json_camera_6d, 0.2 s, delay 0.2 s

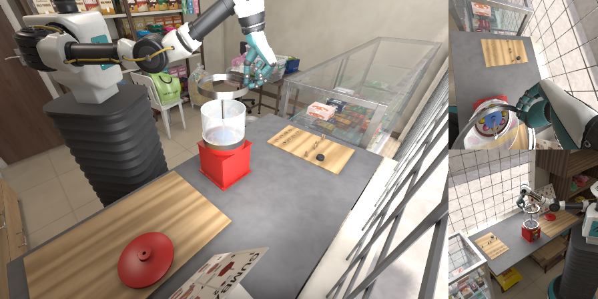R 76 -199 605, -38 72 58, 92 32 20, 0, tips 16 38 124, 23 52 125, 7 52 125, -10 43 56, -22 42 51. Base. Camera 584, -3 -79 -61
{"arm": {"position": [0.076, -0.199, 0.605], "rotation": [0.039, -0.610, 0.791, 0.925, 0.322, 0.203], "gripper": 0.000, "thumb": [0.016, 0.038, 0.124], "index": [0.023, 0.052, 0.125], "middle": [0.007, 0.052, 0.125], "ring": [-0.010, 0.043, 0.056], "little": [-0.022, 0.042, 0.051]}, "base": [0.000, 0.000, 0.000]}

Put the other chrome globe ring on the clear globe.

{"arm": {"position": [0.077, -0.162, 0.639], "rotation": [0.056, -0.613, 0.788, 0.925, 0.330, 0.190], "gripper": 0.000, "thumb": [0.017, 0.054, 0.118], "index": [0.022, 0.048, 0.124], "middle": [0.006, 0.044, 0.121], "ring": [-0.010, 0.044, 0.055], "little": [-0.022, 0.042, 0.051]}, "base": [0.000, 0.000, 0.000]}
